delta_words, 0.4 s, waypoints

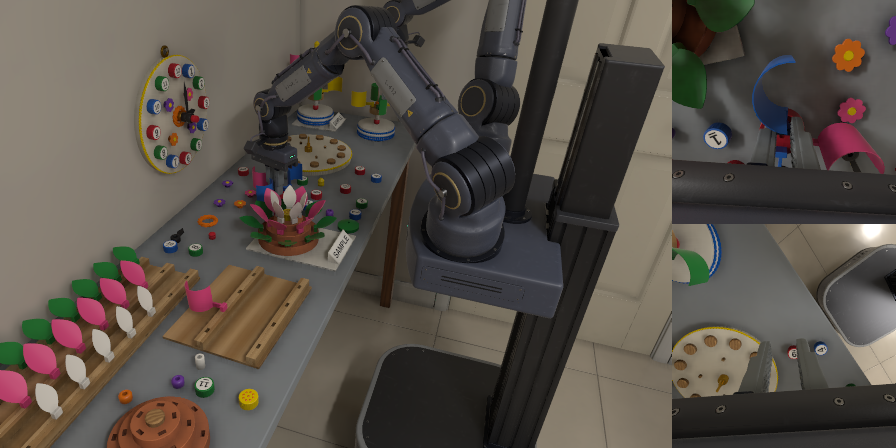R 171 477 1453, 0 100 0, 65 0 -76, 25. L -127 637 1180, 1 100 0, -81 0 58, 13. Base. Camera 680, 2 53 85, 100 -4 0

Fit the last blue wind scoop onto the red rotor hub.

R right 0 L down 18 tipaway 0 close 13 B500500500
